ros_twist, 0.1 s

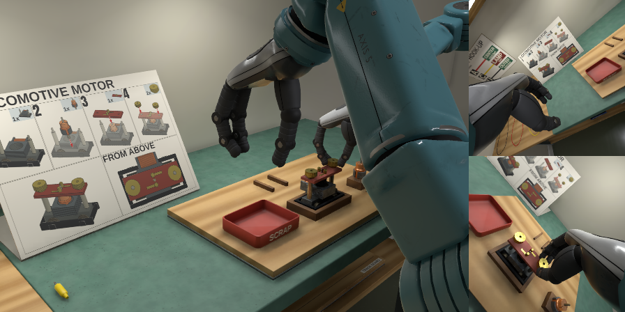R 506 -30 114, 0 -1 -100, 100 5 0, 17, tips 14 31 124, 24 62 125, 6 62 124. L 406 396 282, 0 0 -100, -100 0 0, 42, tips 15 -19 125, 23 -75 126, 6 -76 126. Base. Camera 114 822 472, 57 -74 -36, -79 -61 1

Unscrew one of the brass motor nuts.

right_twist: {linear: {x: -0.008, y: 0.002, z: 0.000}, angular: {x: 0.00, y: -0.01, z: 1.89}}
right_gripper: {position: 0.002}
right_thumb: {thumb_x: 0.000, thumb_y: 0.000, thumb_z: 0.000}
right_index: {index_x: 0.000, index_y: 0.000, index_z: 0.000}
right_middle: {middle_x: 0.000, middle_y: 0.000, middle_z: 0.000}
left_twist: {linear: {x: 0.000, y: 0.000, z: 0.000}, angular: {x: 0.00, y: 0.00, z: 0.00}}
left_gripper: {position: 0.042}
left_thumb: {thumb_x: 0.000, thumb_y: 0.000, thumb_z: 0.000}
left_index: {index_x: 0.000, index_y: 0.000, index_z: 0.000}
left_middle: {middle_x: 0.000, middle_y: 0.000, middle_z: 0.000}
cmd_vel: {linear: {x: 0.000, y: 0.000}, angular: {z: 0.00}}
